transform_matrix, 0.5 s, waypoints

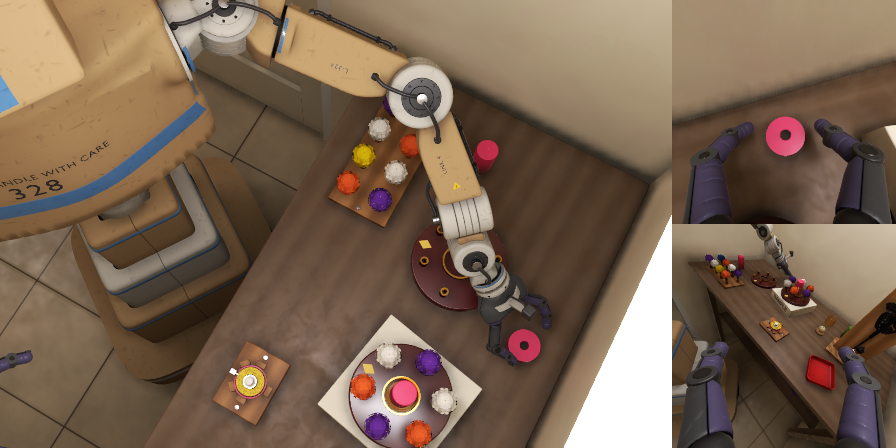R 361 -209 285, 29 83 -48, 95 -20 23, 126, tips 0 -74 146, 0 74 147. L 605 527 53, 70 21 -68, 29 -96 0, 71, tips 0 44 146, 0 -44 147. Base. Camera 608 156 1422, -24 12 -96, 46 89 0
right matrix: -0.094 0.953 0.287 0.361 0.524 -0.197 0.828 -0.209 0.846 0.228 -0.481 0.285; gripper: 0.126; thumb: 0.000 -0.074 0.146; index: 0.000 0.074 0.147
left matrix: 0.654 0.292 0.697 0.605 0.202 -0.956 0.211 0.527 0.729 0.003 -0.685 0.053; gripper: 0.071; thumb: 0.000 0.044 0.146; index: 0.000 -0.044 0.147
base: 0.000 0.000 0.000

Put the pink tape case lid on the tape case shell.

right matrix: -0.095 0.953 0.287 0.361 0.524 -0.197 0.829 -0.209 0.847 0.230 -0.480 0.285
left matrix: 0.655 0.295 0.696 0.604 0.204 -0.955 0.213 0.525 0.728 0.002 -0.686 0.021; gripper: 0.072; thumb: 0.000 0.045 0.146
